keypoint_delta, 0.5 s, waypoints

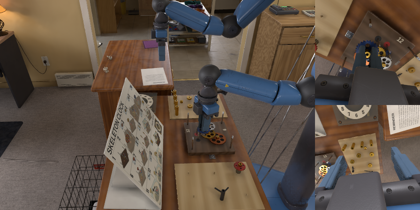R 8 477 1088, 0 100 0, -2 0 100, 94. L 165 628 731, -1 100 -1, -40 0 91, 11. Base. Camera 752, -1 58 81, 100 2 0

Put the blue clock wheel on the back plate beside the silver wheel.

R499501500 L508506590505500492496501512 B500500500
